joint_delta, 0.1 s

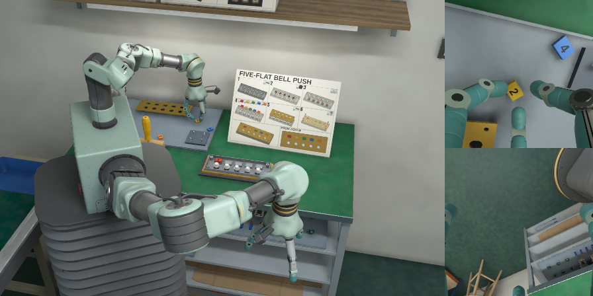R joints -17 118 19 109 -94 98 86, 383 -437 276, 0 0 -100, 0 100 0, 142, tips 0 -82 147, 71 41 147, -71 41 147. L joints 90 74 -110 73 -100 82 -107, 436 574 41, 2 -12 -99, 21 -97 12, 31, tips 0 24 147, 20 -12 146, -20 -12 146. Torso joints 353. Base. Camera -16 -1226 1254, 24 76 -60, 95 -30 0

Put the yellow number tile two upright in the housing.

L493498500501503493496501i500500500m500500500 B500500500
